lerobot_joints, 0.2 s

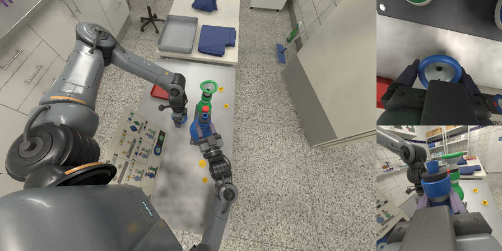R joints -5 -4 -29 106 -37 -14 3, 406 183 953, 43 90 0, 90 -43 0, 47. L joints 89 59 -124 108 -57 -11 86, 388 345 769, -1 0 -100, -76 -65 0, 94. Torso joints 395. Base. Head 49 67. Camera 198 44 1503, 25 29 -92, 76 -65 0
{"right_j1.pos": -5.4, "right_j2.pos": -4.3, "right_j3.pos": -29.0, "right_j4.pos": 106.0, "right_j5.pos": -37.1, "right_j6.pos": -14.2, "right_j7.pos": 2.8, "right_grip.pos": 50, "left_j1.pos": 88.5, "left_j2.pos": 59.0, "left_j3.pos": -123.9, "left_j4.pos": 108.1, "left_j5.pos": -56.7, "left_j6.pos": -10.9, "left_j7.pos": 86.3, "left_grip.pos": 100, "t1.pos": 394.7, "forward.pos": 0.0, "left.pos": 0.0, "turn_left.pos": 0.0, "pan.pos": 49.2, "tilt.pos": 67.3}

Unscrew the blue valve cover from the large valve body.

{"right_j1.pos": -5.4, "right_j2.pos": -4.3, "right_j3.pos": -29.0, "right_j4.pos": 105.9, "right_j5.pos": -37.1, "right_j6.pos": -14.2, "right_j7.pos": 2.7, "right_grip.pos": 39, "left_j1.pos": 90.0, "left_j2.pos": 60.0, "left_j3.pos": -123.3, "left_j4.pos": 109.6, "left_j5.pos": -58.7, "left_j6.pos": -10.4, "left_j7.pos": 86.9, "left_grip.pos": 100, "t1.pos": 394.8, "forward.pos": -0.2, "left.pos": 0.1, "turn_left.pos": 0.0, "pan.pos": 49.1, "tilt.pos": 67.3}
